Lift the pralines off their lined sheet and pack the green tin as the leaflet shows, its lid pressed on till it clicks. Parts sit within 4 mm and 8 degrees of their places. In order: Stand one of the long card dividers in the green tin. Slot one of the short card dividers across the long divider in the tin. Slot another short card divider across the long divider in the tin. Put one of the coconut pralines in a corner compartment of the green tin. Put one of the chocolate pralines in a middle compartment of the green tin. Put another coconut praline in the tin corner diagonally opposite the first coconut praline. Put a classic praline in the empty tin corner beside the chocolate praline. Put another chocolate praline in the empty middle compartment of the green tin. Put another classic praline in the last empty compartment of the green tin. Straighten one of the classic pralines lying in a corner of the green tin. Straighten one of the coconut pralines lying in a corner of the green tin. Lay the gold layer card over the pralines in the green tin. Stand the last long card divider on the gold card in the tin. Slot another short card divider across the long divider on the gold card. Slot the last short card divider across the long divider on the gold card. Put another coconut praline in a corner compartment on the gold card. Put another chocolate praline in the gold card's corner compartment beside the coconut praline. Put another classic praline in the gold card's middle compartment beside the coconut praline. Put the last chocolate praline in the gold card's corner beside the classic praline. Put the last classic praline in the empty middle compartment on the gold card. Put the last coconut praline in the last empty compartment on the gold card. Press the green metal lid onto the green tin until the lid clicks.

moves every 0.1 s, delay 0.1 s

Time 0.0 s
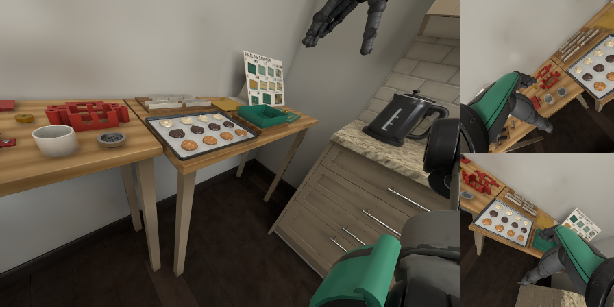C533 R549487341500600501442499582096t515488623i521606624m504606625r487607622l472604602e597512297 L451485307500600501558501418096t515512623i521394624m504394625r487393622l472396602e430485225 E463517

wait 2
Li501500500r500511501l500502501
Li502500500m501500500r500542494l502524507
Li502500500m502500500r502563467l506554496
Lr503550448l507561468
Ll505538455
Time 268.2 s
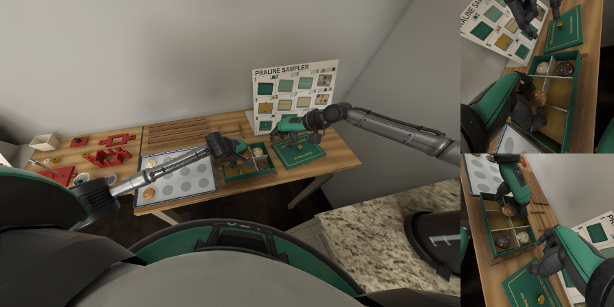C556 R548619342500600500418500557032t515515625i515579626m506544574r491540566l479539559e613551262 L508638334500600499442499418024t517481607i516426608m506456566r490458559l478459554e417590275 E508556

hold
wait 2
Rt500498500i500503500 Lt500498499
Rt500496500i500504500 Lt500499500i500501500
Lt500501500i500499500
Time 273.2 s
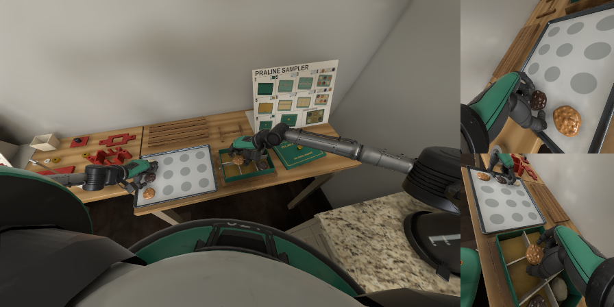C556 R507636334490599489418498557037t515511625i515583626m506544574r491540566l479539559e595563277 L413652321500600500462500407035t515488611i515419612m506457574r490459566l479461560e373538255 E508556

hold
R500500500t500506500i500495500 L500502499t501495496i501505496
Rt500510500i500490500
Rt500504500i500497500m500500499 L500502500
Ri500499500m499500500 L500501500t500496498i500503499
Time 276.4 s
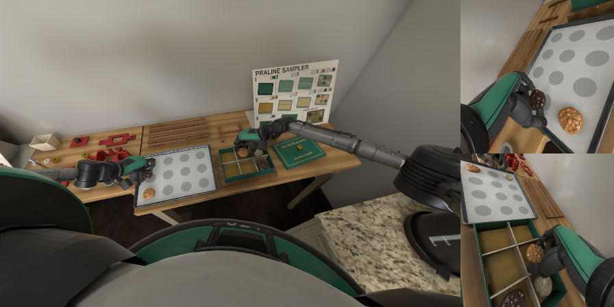C556 R513637344490599490417498556028t515516624i515576625m506544570r490540563l478539557e593563278 L413645321500600500462500407025t516481607i516425607m506456566r490459560l479460554e372531255 E508556

R500501500
hold
hold
Rt500502500i501498500 L511494501
Rt500501500i500499500 L524487504500501500500
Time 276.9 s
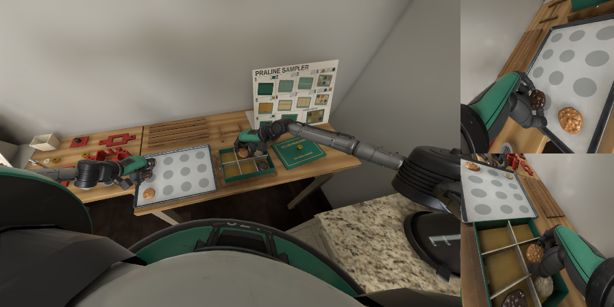C556 R513638344490599490417498556028t515516624i515576625m506544570r490540563l478539557e592564278 L414645321500600500463500407025t516481607i516425607m506456566r490459560l479460554e372531255 E508556

Rt500499500i500501500 L536481505500502500500
R500498500t500499500i500501500 L544477506500502500500
R501489501t500498500i500502500 L549478507500502500500
R504478501 L552482507500502500500
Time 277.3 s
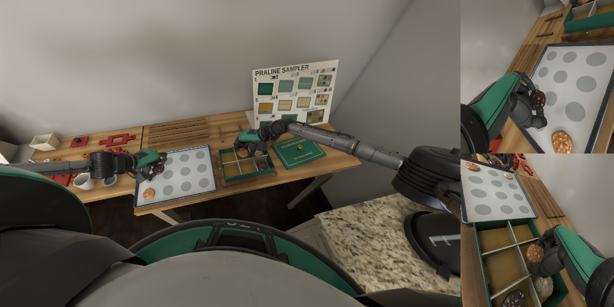C556 R513637344490599490417498556030t515515625i515577625m506544570r490540563l478539557e592564278 L430636323500600500460500408025t516481607i516425607m506456566r490459560l479460554e373532256 E508556

R515473500501500498500m500500501r500500501l500500501e516483498 L554488508500502500500
R527475499502500497500i500501500m500500502r500500502l500500502e523481492 L555493508500503500500
R540480498503500497500i500501500m500500503e527484484 L555497508e522561509
R550484497504500497500r500500502e529486478 L556498508500502500500
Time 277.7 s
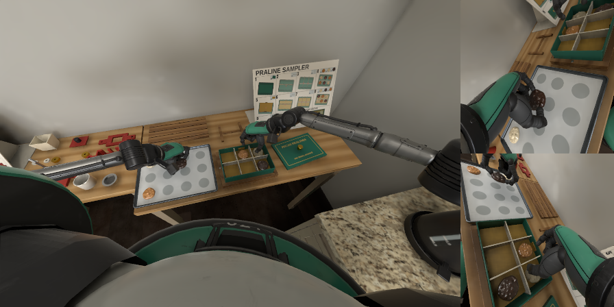C556 R521626344493600493417499556032t515514625i515578625m506544572r490540564l478539558e599557276 L454632326500600499457500410025t516481606i516425607m506456566r490459560l479460554e376553256 E508556

R553486497504500496500l501500501 L556499509501502500500
R549488497503500496500m500500501r500500501 L555499508501502500500
R539491497502500497500r500500501 L555500508500502500500
R527493498501500498500 L555500508500502500500
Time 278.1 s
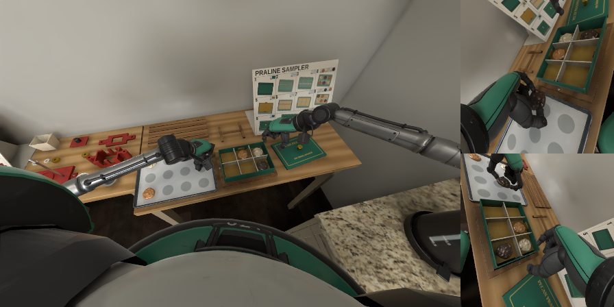C556 R543620343499600499417500556032t515514625i515579625m506544574r490540565l479539559e610552266 L478632330500600499454499411025t516481606i516425607m506456566r490459560l479460554e391576263 E508556

R513496499 L555500508501502499500
R504499500 L553501508501502499500
L543508506
L532514504500501500500
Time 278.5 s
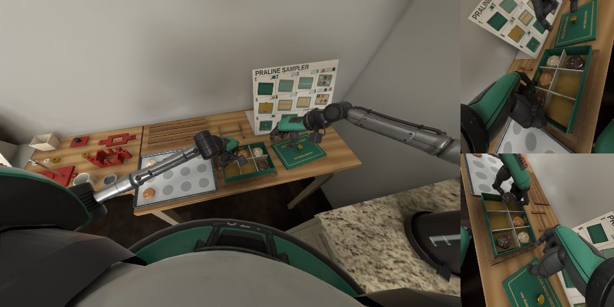C556 R548619342500600500417500556032t515514625i515579625m506544574r490540566l479539559e614551262 L501632333500600499452500413025t516481606i516425607m506456566r490459560l479460554e411589271 E508556

L517516502
L504514500e503501500
L499509499
hold
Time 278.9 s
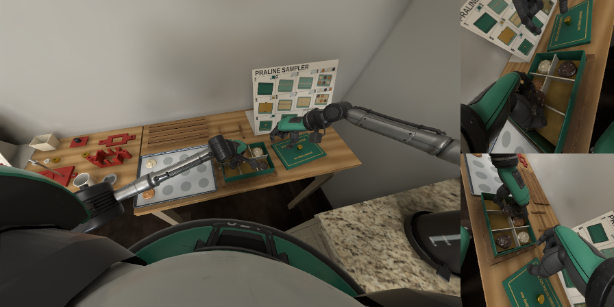C556 R548619342500600499417500556032t515514625i515579625m506544574r490540566l479539559e614551263 L508639334500600499451499413025t516481607i516425607m506456566r490459560l479460554e419592273 E508556

hold
hold
Rt500498500i500503500 Lt500498499i501503500
Rt500497500i500504500 Lt500499500i500501500
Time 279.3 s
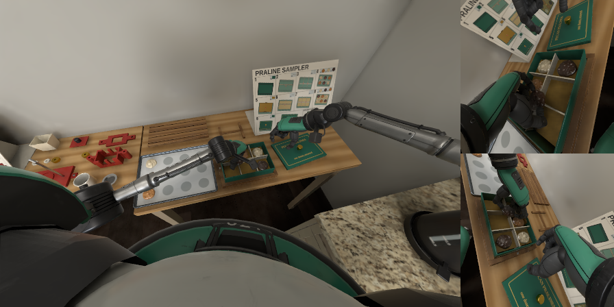C556 R548619342500600499417500556032t515514625i515579625m506544574r490540566l479539559e613551263 L508639334500600499451500413025t516481606i516425607m506456566r490459560l479460554e419592273 E508556

Rt500497500 Lt500501500i500499500
Lt500502500
Li500498500
Lt499503502i499497501
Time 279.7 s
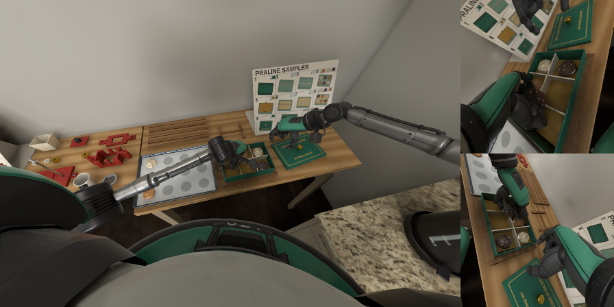C556 R548619342500600499417500556037t515511625i515582625m506544574r490540566l479539559e614551263 L508639334500600500451500413027t516482607i516424607m506456566r490459560l479460554e419592273 E508556

Lt499504504i499495504m500500501r500500501l500500501
Lt499504504i499496504m500500504r500501503l500501502
Lm500500506r500502503l500502503
Lm500500506r500501503l501501503
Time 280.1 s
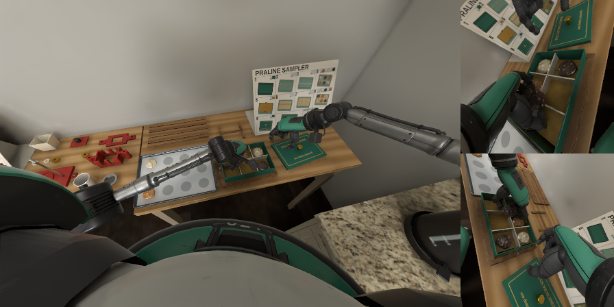C556 R548619342500600499417500556037t515511625i515582625m506544574r490540566l479539559e614551263 L508639334500600499451500413034t515487611i515419611m506457570r490460562l478461556e419592273 E508556

Lr500500502l500500502
Lm500500502r500500502l500500502
R498500500 L499498500r500500502
R489501498499500501500 L496489499
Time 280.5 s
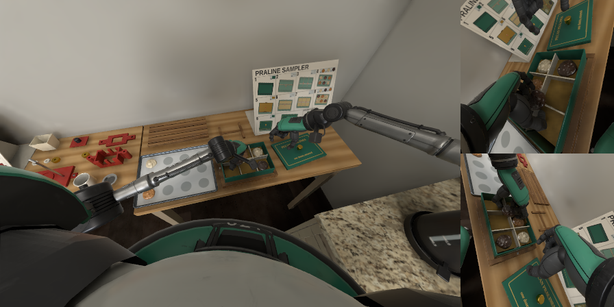C556 R548619342500600499417500556037t515511625i515582625m506544574r490540566l479539559e613551263 L508639334500600499451500413034t515487611i515419611m506457574r490460565l478461559e419592273 E508556

R477504495498500502500 L492480497500499500500
R463506492497500503500 L483482494500492500500
R454508490496500504500e486506516 L474489491500485500500
R450508489496500504500 L468495489500482500500
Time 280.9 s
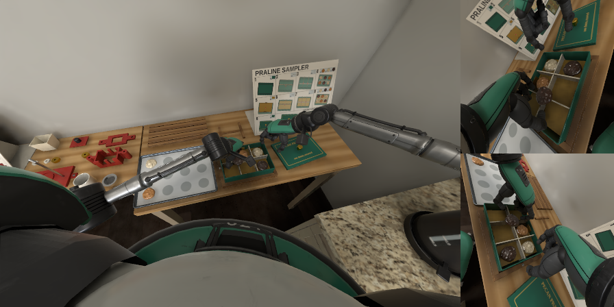C556 R536621340496600496417499556037t515511625i515582625m506544574r490540566l479539559e611553266 L502632332500600500458500409034t515487611i515419611m506457574r490460565l478461559e415591272 E508556

R453507490496500504500 L464498487500482501500
R462507491497500503500 L462500486500481501500
R474504494498500502500 L462500487500481501500
R487502497 L462500487500481501500e480493482
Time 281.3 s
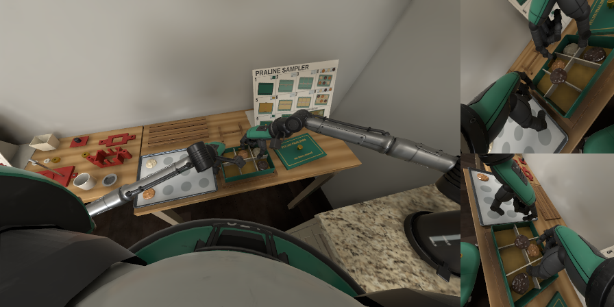C556 R518625336492599490417499556037t515511625i515582625m506544574r490540566l479539559e604556273 L487632327501600500485500401034t515487611i515419611m506457574r490460565l478461559e408591263 E508556

L462500487499481501500
L462500487499481501500
L462501487500481501500
L462501487500481501500
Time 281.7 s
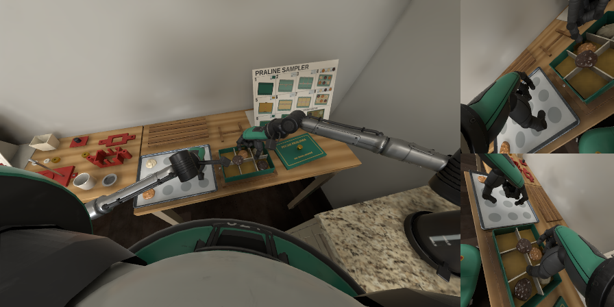C556 R516625335491599490417499556037t515511625i515582625m506544574r490540566l479539559e602557274 L470631321500600500513500401034t515487611i515419611m506457574r490460565l478461559e399587255 E508556

L462500486500481500500
L462500486500481500500e482485485
L462500487500481501500e483484487
L462501488499481501500e485484487
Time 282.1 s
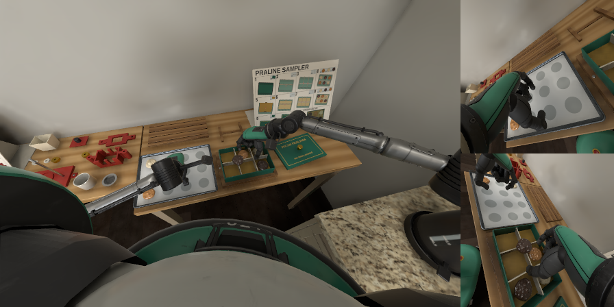C556 R516625335491599490417498556037t515511625i515582625m506544574r490540566l479539559e602557274 L454631315501600500540500408034t515487611i515419611m506457574r490460565l478461559e391581247 E508556

L462502487499481501500e486483487
L463505487500481501500
L464508488500481501500
L465512488500481501500
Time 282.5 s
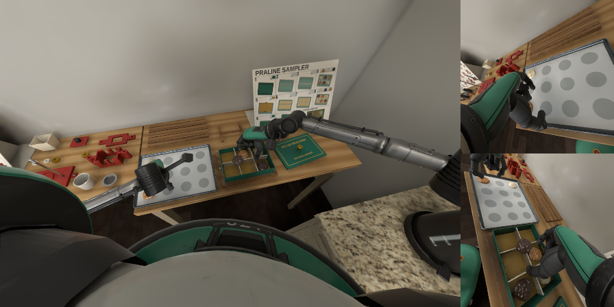C556 R516625335491599490417498556037t515511625i515582625m506544574r490540566l479539559e602557274 L437633310501600500564500423034t515487611i515419611m506457574r490460565l478461559e384574241 E508556

L467515488500482501500
L469517489500482501500
L471518490500483501500
L477515492499486500500e500499493
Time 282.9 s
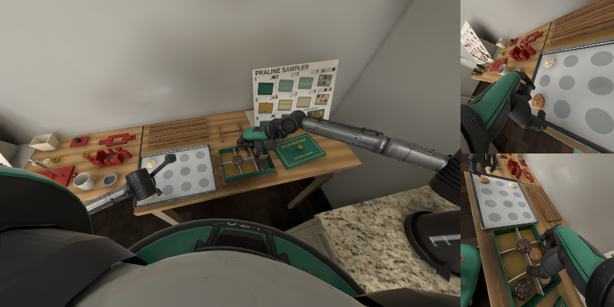C556 R516625335491599490417498556037t515511625i515582625m506544574r490540566l479539559e602557274 L423640305500600500583500444034t515487611i515419611m506457574r490460565l478461559e382570235 E508556

L484511494499490500500e500499497
L492506497
hold
L500499500
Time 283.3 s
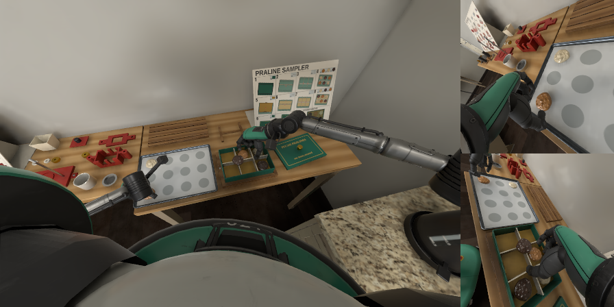C556 R516625335491599490417498556037t515511625i515582625m506544574r490540566l479539559e602557274 L417644303500600500589500454034t515487611i515419611m506457574r490460565l478461559e382570233 E508556

L500499500
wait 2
R490505499 L499509500
R481511498500500501500 L498517499501499500500
R479516498 L498519499
